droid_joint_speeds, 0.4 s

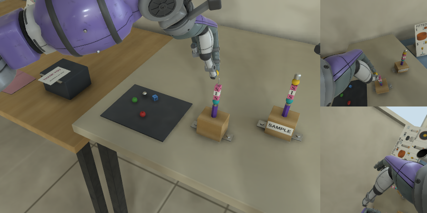R joints 50 40 33 137 47 -73 109, 488 -339 334, 78 61 12, 62 -78 -10, 96, tips 15 -12 123, 21 106 124, 4 106 125, -13 107 122. L joints 128 0 -79 61 70 -70 67, 637 -151 176, -5 -34 -94, -100 5 4, 1, tips 15 -35 125, 16 -58 126, 6 -44 68, -10 -41 60. Torso joints 380. Camera 130 -214 500, 72 26 -64, 32 -95 -3

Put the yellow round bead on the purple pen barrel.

[0.00, 0.00, 0.00, 0.00, 0.00, 0.00, 0.00, 0.00, 0.000, 0.000, 0.000, 0.000, 0.000, 0.000, 0.000, 0.000, 0.000, 0.000, 0.000, 0.000, 0.00, -0.05, 0.00, -0.05, -0.01, 0.01, 0.00, 1.00, 0.000, 0.000, 0.000, 0.000, 0.000, 0.000, 0.000, 0.000, 0.000, 0.000, 0.000, 0.000, 0.000]
